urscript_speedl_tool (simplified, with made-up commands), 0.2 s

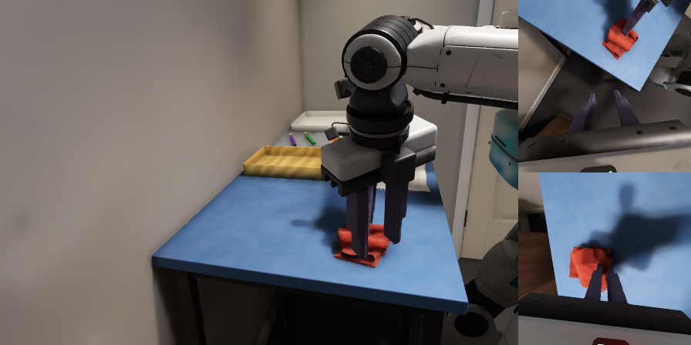R 193 389 685, -11 97 -20, 48 23 85, 11. L 142 273 447, 9 97 24, 93 -17 34, 42. Base. Camera 416, -3 34 94, 100 7 0

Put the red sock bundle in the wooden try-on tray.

right: speedl(in_tool([0.017, -0.018, -0.086, 0.00, 0.00, 0.00]), a=5)
right: rq_move(244)
left: speedl(in_tool([0.035, 0.024, 0.015, 0.00, -0.01, 0.13]), a=5)
left: rq_move(201)
set_base([0.000, 0.000, 0.00])
